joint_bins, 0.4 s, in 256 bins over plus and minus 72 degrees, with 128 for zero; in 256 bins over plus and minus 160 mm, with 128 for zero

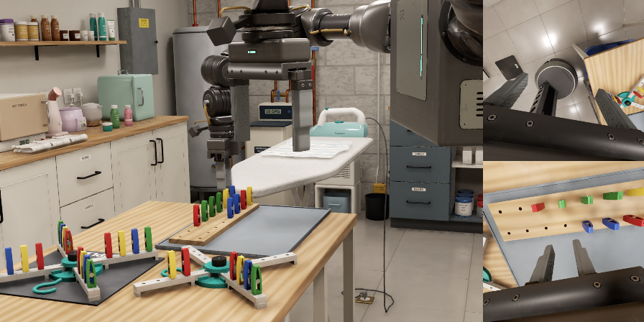R joints 99 59 -123 92 -64 4 -42, 487 -492 126, 0 0 -100, -27 -96 0, 31. L joints 137 48 -120 136 -73 25 -149, 383 311 355, 0 0 -100, 60 -80 0, 110. Torso joints 840. Base. Camera 400 1124 469, 2 -98 -17, -100 -2 -3

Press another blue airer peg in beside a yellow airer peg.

123 132 125 117 134 130 122 71 128 128 128 128 128 129 128 255 127 128 128 128
